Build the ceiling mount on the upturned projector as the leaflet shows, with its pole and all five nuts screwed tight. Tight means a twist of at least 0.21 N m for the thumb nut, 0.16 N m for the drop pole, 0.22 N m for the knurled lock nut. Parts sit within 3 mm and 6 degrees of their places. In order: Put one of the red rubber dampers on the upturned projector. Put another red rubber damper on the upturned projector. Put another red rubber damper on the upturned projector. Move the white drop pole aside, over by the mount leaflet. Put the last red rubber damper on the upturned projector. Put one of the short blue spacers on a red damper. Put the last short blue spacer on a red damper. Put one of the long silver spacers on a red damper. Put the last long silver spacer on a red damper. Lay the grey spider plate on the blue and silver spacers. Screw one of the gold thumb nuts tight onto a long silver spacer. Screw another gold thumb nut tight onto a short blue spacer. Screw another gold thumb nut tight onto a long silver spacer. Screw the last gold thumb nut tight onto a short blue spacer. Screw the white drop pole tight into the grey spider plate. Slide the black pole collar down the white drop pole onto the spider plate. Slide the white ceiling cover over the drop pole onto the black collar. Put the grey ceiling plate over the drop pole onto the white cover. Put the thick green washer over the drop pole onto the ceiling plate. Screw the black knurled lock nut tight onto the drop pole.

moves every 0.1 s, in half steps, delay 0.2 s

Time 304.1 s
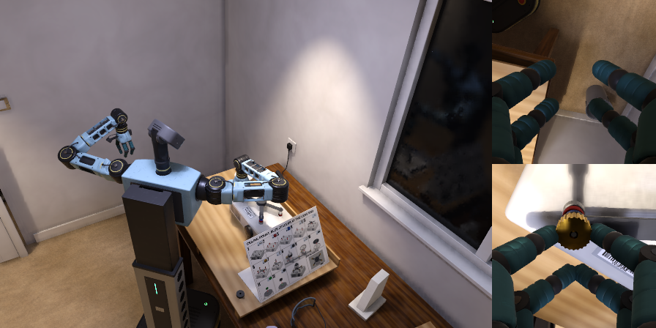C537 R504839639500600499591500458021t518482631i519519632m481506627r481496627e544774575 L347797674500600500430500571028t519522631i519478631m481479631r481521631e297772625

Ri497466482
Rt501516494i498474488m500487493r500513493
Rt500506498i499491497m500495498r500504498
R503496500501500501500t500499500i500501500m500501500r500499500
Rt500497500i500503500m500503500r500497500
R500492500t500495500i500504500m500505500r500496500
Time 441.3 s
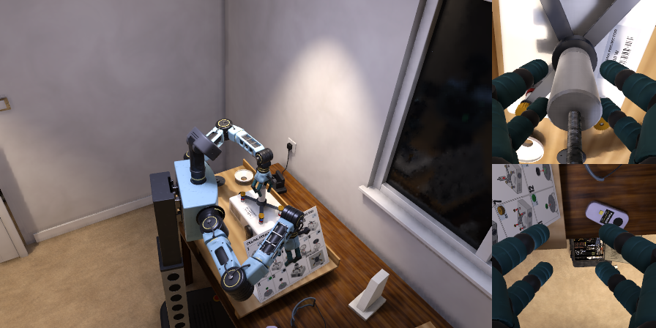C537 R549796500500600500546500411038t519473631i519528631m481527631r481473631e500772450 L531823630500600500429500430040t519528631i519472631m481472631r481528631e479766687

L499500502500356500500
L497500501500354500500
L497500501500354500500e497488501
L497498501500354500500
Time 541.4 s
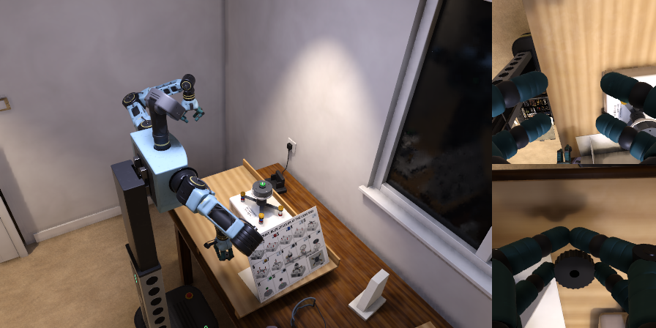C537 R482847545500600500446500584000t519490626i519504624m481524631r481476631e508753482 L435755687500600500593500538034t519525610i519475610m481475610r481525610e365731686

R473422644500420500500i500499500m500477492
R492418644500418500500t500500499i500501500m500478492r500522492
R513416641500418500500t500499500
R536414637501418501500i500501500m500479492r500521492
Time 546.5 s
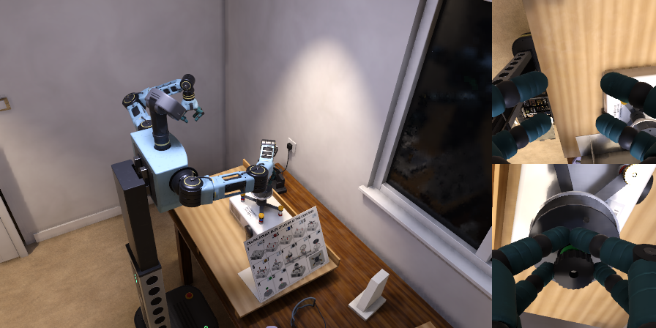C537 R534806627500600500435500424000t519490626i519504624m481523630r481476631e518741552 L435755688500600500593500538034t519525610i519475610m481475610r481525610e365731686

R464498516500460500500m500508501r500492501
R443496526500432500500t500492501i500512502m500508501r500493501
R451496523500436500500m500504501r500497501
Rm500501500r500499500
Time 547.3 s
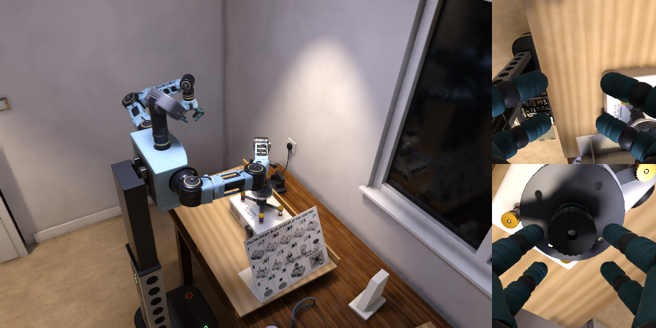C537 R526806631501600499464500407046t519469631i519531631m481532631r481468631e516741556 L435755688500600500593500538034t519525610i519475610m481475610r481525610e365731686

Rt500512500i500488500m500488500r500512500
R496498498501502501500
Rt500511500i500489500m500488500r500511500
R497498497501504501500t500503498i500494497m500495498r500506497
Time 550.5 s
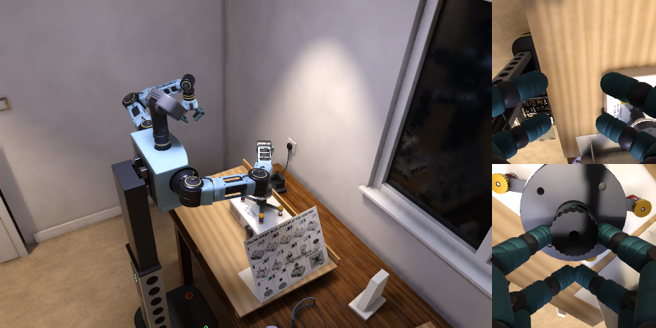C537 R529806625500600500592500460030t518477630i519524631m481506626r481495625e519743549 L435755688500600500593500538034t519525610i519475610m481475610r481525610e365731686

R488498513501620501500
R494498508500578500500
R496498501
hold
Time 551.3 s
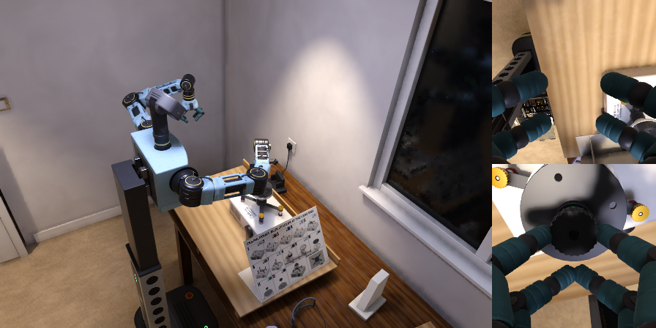C537 R526806629500600500520500402030t518477630i519523631m481506626r481495625e517744552 L435755688500600500593500538034t519525610i519475610m481475610r481525610e365731686

R501498489500454500500t500499500i500501500m500501500r500499500e502496493
R504498483501412499500t500497500i500503500m500503500r500497500e506492489
R508500479501378499500t500496500i500505500m500505500r500495500e508492488
R514500480501362499500t500490500i500509499m500517503r500482503e508490488
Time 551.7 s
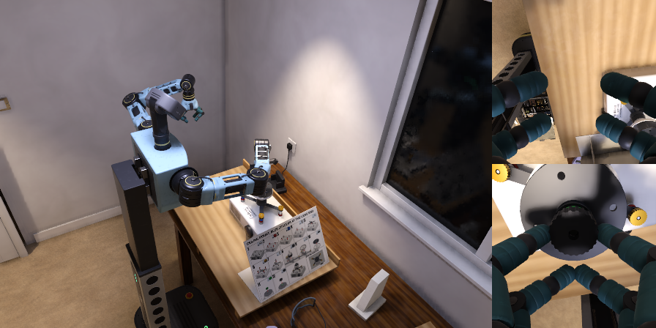C537 R526806628500600500533500406034t518475631i519525631m481508626r481493626e517744552 L435755688500600500593500538034t519525610i519475610m481475610r481525610e365731686

R518498481500358500500t500493500m500519504r500480504
R519498486500356500500t500498500i500503500m500517504r500483504
R523498490500354500500i500499500m500510502r500489503
R523498496500354500500m500506501
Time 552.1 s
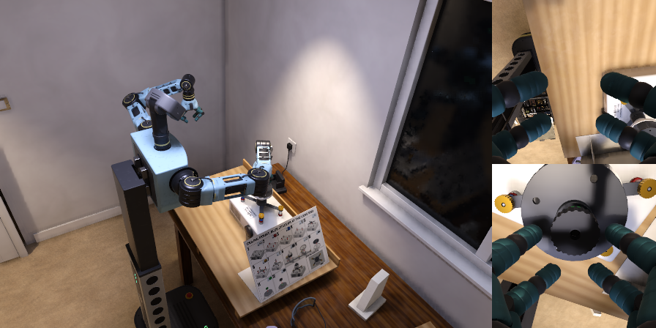C537 R528806626500600500589500454050t518467631i519533631m481523629r481477629e519743550 L435755687500600500593500538034t519525610i519475610m481475610r481525610e365731686

R521500500501354499500e497496511
R520500504501354499500r500498500e495492518
R518500508501354499500
R516498512501354499500r500499500
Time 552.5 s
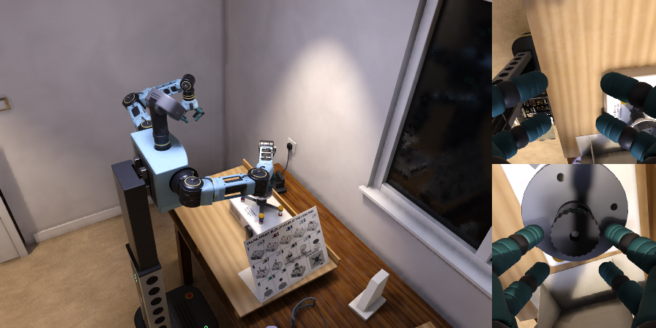C537 R532806625499600500594500533047t518468631i519532631m481530631r481470631e519743550 L435755688500600500593500538034t519525610i519475610m481475610r481525610e365731686

R513498515501356499500
R509498519501356499500
R503498519501356499500
R499498520500354497500e483496529
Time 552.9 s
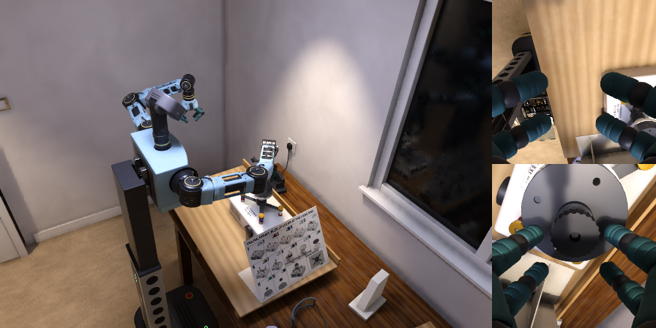C537 R535806628499600501541500591047t518469631i519532631m481531631r481469631e517742552 L435755688500600500593500538034t519525610i519475610m481475610r481525610e365731686

R493498519500354497500e484492533
R489498518500354497500
R485498516500354500500
R482498513500354500500
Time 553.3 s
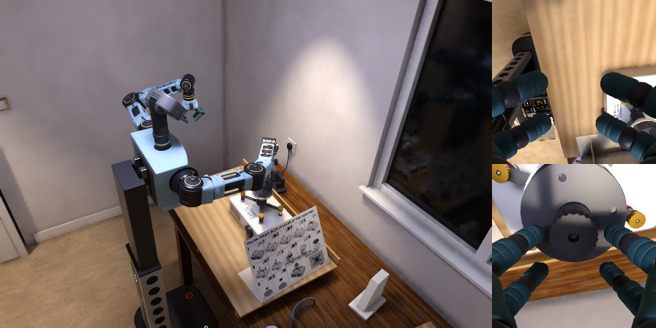C537 R535806632500600500461499592047t518469631i519532631m481531631r481469631e515742557 L435755688500600500593500538034t519525610i519475610m481475610r481525610e365731686

R480498507501354499500
R477498504501356499500e497498508
R476498500501356499500e500494503
R476498494501356499500e503496497
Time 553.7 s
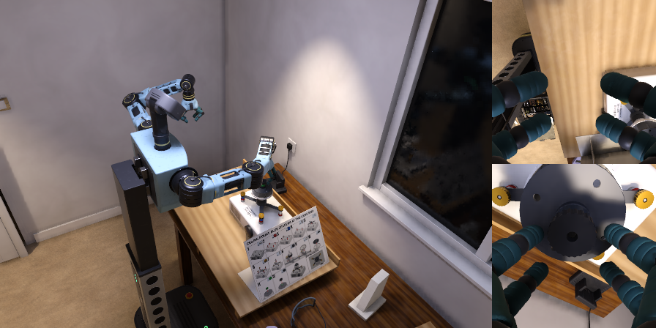C537 R532806634500600500406499534047t518469631i519532631m481531631r481469631e513742560 L435755688500600500593500538034t519525610i519475610m481475610r481525610e365731686

R478498490501354499500e506498495
R478500485500354500500e506500486
R481500482500354500500e508498485
R484500479500362500500e509498484
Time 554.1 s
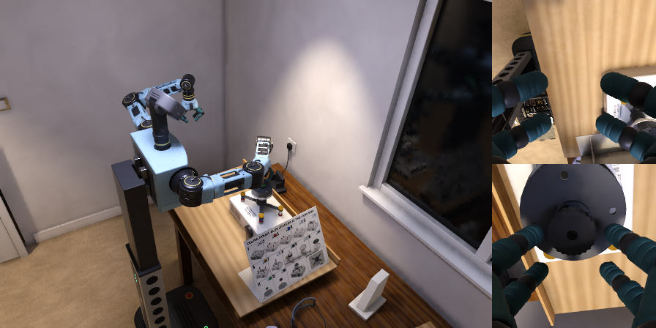C537 R528806634500600501411500455047t518469631i519532631m481531631r481469631e514741559 L435755688500600500593500538034t519525610i519475610m481475610r481525610e365731686

R490500482500400500500
R495498488500444500500
hold
hold
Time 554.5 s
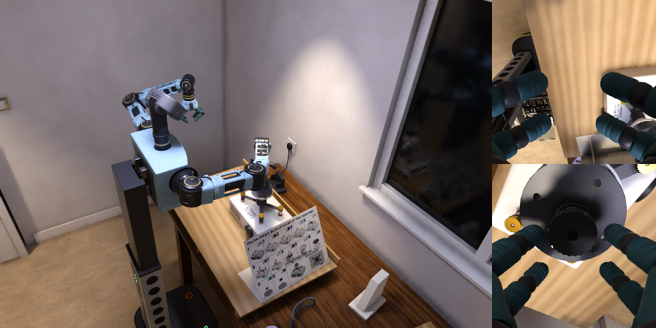C537 R526806632500600500460500408047t518469631i519532631m481531631r481469631e516741556 L435755688500600500593500538034t519525610i519475610m481475610r481525610e365731686

hold
hold
R497500497500502500500t500511500i500488500m500489500r500512500
hold
R497498497500504500500t500511500i500489500m500489500r500511500
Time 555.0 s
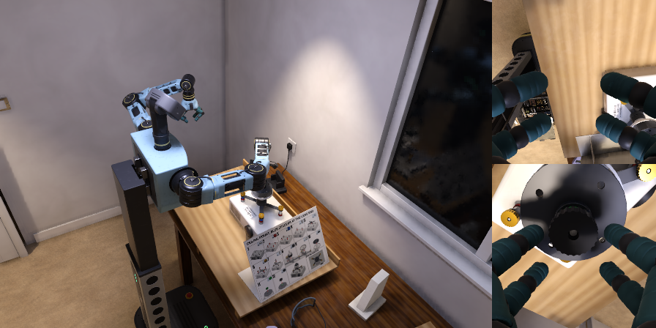C537 R526806631500600500465500406047t518469631i519532631m481531631r481469631e516741556 L435755688500600500593500538034t519525610i519475610m481475610r481525610e365731686

R497498497500510500500t500504499i500493498m500494498r500506498
R501498501500546500500t500512496i500481493m500485494r500515494
R507500507500586500500t500519492i500470486m500476488r500524488
R512500511500620500500t500520492
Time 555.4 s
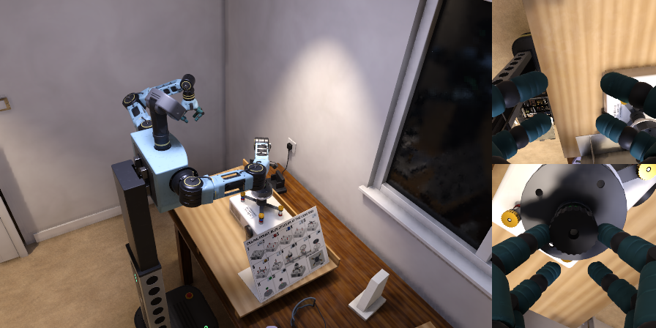C537 R526806632500600500463500407033t518475632i519525632m481519630r481481631e516741556 L435755688500600500593500538034t519525610i519475610m481475610r481525610e365731686

R516498509501638499500t500524491i500467485m500484492r500516492e489498523
R519498507500644497500m500487494r500513494
R523498501500646500500
R523498496500646500500
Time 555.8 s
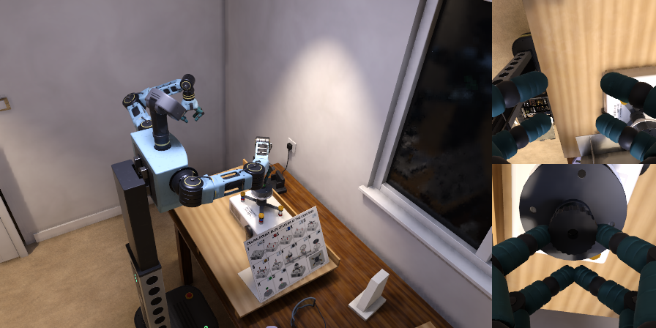C537 R528807634499600500420500441031t518476630i519523631m481506624r481495625e514742558 L435755688500600500593500538034t519525610i519475610m481475610r481525610e365731686

R522498491500646500500
R519498486500646500500e499500499
R518498481500646500500e502500496
R514498477500646500500e505500490
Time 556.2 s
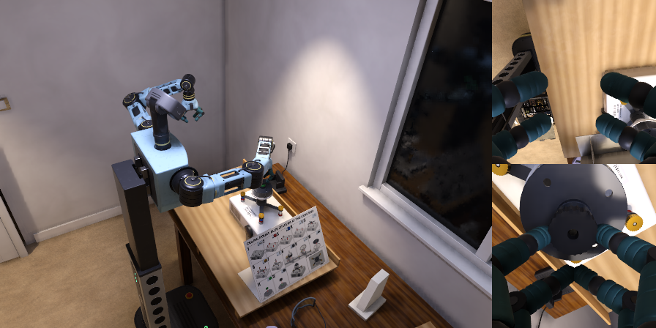C537 R532807635500600500402500518030t518476630i519523631m481506625r481495626e513742560 L435755688500600500593500538034t519525610i519475610m481475610r481525610e365731686

R510498475500646500500e508500491
R504498472500646500500e511498485
R500498470500646500500
R495498470500646500500
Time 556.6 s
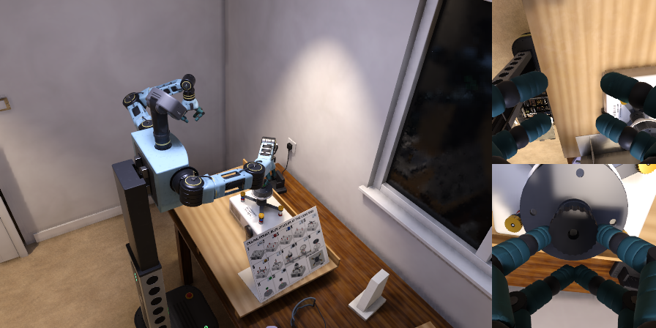C537 R535807633500600500446500584030t518477630i519523631m481506625r481495626e514742558 L435755688500600500593500538034t519525610i519475610m481475610r481525610e364731686

R490498471500646500500
R485498474500646500500t501522492i499467485m500488494r500512493
R480498478501646501500e510502481
R477498480501646501500t501521493i499468486m500489494r500511494e508502482
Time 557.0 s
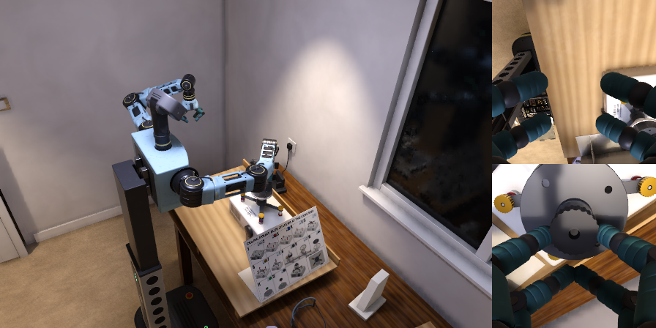C537 R536807628501600500524500597030t518477630i519524631m481506625r481495626e517742554 L435755687500600500593500538034t519525610i519475610m481475610r481525610e365731686

R475498484501646501500e506500486
R472498490501646501500e505502493
R472500496501646501500t501520493i499469487m500490495r500510495e502504496
R473500500501644501500t501519493i499469487e500504503
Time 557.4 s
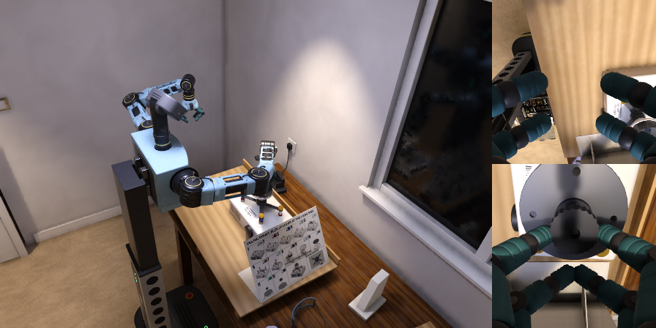C537 R533807625501600500588499548030t518477631i519524631m481506626r481495626e518742550 L435755687500600500593500538034t519525610i519475610m481475610r481525610e364731685

R474498504501644501500i499470487m500491495e498502507
R477498510501646501500i499470487r500509495
R479498513501646501500
R483500517501646501500
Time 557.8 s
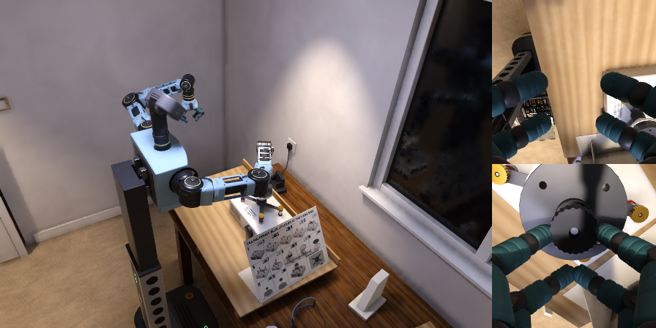C537 R529807625501600500595500470030t519477631i519524631m481506626r481494626e519743549 L435755687500600500593500538034t519525610i519475610m481475610r481525610e365731686

R489500518500638500500
R494498514500600500500
R498498507500558500500
hold
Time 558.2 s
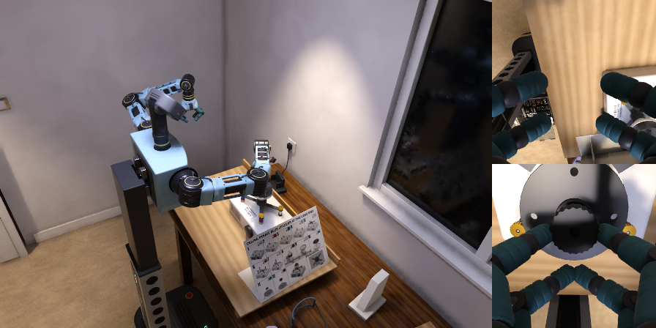C537 R526807628500600500544500410030t519477631i519524631m481506626r481494626e518744551 L435755688500600500593500538034t519525610i519475610m481475610r481525610e365731686

hold
hold
hold
Rt500509497i500484495m500496498r500505498
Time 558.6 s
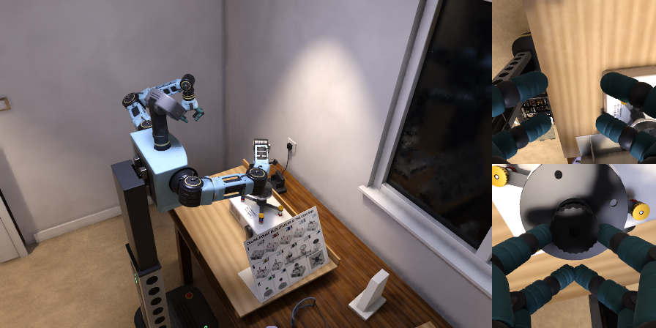C537 R525807629500600500520500402030t519477631i519524631m481506626r481494626e517745553 L435755688500600500593500538034t519525610i519475610m481475610r481525610e365731686

R502498493501490499500t500499500i500499500m500499500r500499500e503490500
R503498489501454499500t500498500i500502500m500502500r500498500
R507500483501412499500t500497500i500504500m500504500r500496500
R511500479500378500500t500491500i500509500m500516503r500484503
R514498480500362500500t500491500i500509500m500519504r500481504
